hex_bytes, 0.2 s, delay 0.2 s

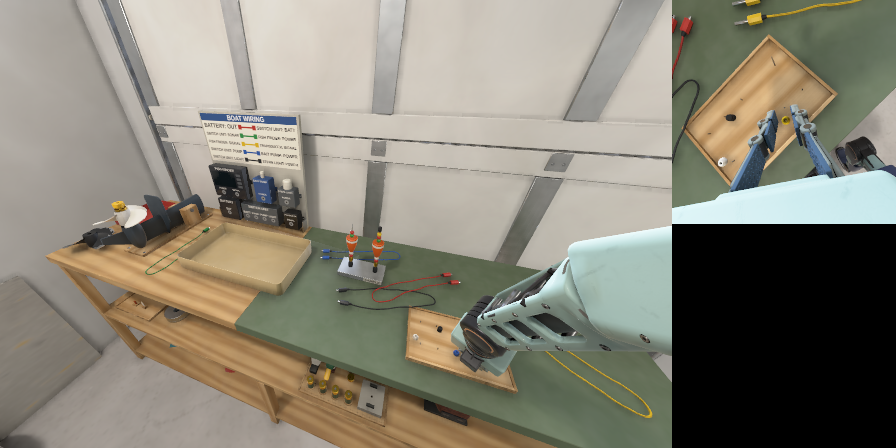R 342 572 297, 34 89 28, 64 0 -77, 25. Camera 616, 0 53 85, 100 0 0

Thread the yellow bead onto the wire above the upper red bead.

7F27FB80B800800800D17
